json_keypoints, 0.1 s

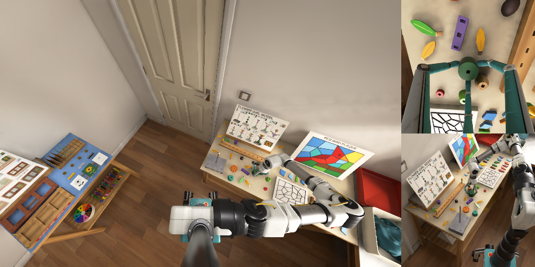R 322 -460 27, 0 1 -100, 64 -77 -1, 48, tips 0 -30 199, 26 16 199, -26 15 199. Base. Camera 49 -11 1155, 49 1 -87, 2 -100 -1
{"arm": {"points": [322.6, -460.7, 146.9, 300.8, -433.8, 27.1, 344.0, -486.1, 26.7], "thumb": [0.0, -30.2, 198.9], "index": [26.5, 15.6, 199.2], "middle": [-25.9, 15.1, 199.1]}, "base": [0.0, 0.0, 0.000]}

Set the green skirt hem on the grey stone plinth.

{"arm": {"points": [322.7, -460.7, 146.9, 305.6, -439.6, 27.0, 339.3, -480.4, 26.7], "thumb": [0.0, -18.8, 196.3], "index": [12.6, 7.0, 195.3], "middle": [-12.2, 6.8, 195.2]}, "base": [0.1, -0.2, 0.000]}
